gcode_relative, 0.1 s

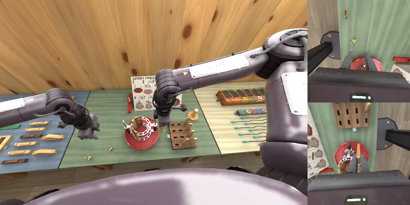R 378 -76 274, 0 -1 -100, -100 2 0, 9. L 377 285 220, 1 0 -100, 100 -3 1, 34. Base. Camera 131 -6 776, 61 -6 -79, -10 -99 0

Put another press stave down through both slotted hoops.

T1 G91 G1 X1.5 Y22.7 Z7.7 A0.0 B0.0 C0.0 S0.0
